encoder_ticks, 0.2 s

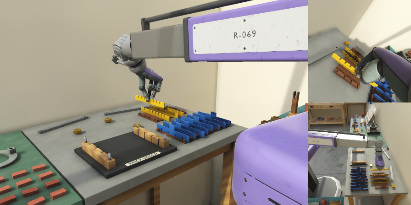R joints -5 85 225 -37 -82 88, 787 -48 77, 0 0 -100, 20 -98 0, 0, tips 15 42 121, 24 53 121, 6 53 123, -8 28 68, -16 30 59. Torso joints 697. Base. Camera -74 434 337, 83 -49 -27, -51 -86 -1
1995,3011,225,1625,1118,3049,0,15,42,121,24,53,121,6,53,123,-8,28,68,-16,30,59,697,0,0,2048

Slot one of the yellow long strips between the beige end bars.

1995,3015,225,1624,1115,3046,0,24,83,90,18,32,110,4,29,107,-8,29,65,-16,31,58,697,0,0,2048
